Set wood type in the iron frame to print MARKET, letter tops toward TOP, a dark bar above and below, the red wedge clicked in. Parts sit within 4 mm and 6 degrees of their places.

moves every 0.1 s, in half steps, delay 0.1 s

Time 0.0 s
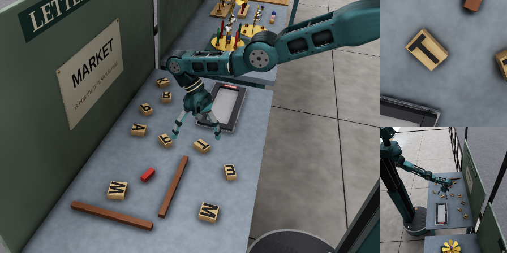C540 R513693469500600500412500548148t500416653i573542653m427542653e553610453

hold
R500500500500506500500t500506500i495497500m505497500
R500500500498514500500t500512500i490494500m510494500
R500500500498524500500t500511500i490494500m510494500
R500502500498532499500t500509500i491495500m509495500
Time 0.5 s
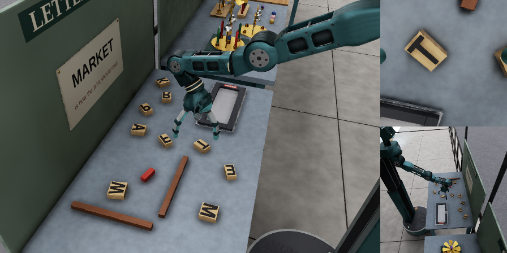C540 R513693469500600499417500556130t500427653i563537653m437537653e554611454

R502502500498538499500t500506500i491495500m509495500
R501502498496544501500t500505500i491495500m509495500
R503504495496550501500t500505500i491495500m509495500
R501504496496554499500t500507500i491495500m509495500
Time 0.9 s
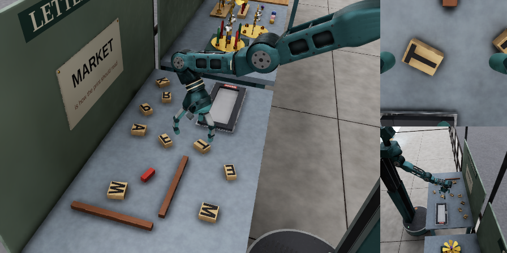C540 R513694468500600497438502579109t500434653i553531653m447531653e558615455

R501504496496556499500t500508500i490494500m510494500
R503506493494560501500t500508500i490494500m510494500
R504506491494562501500t500508500i490494500m510494500
R506506488496562499500t500508500i496498500m504498500
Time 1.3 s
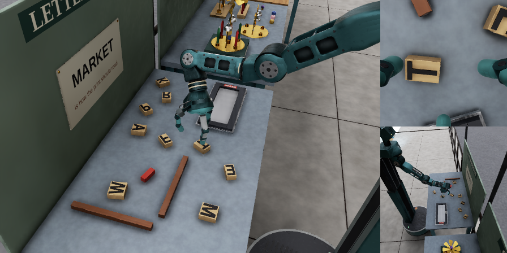C540 R513695467498600494476505597084t500444653i541524653m459524653e566623455

R506506488496562499500t500508500i496498500m504498500
R505508486496562499500t500510500
R505506485496560501500t500504499i492495498m508495498
R505506485496558501500t500516497i477487493m523487493
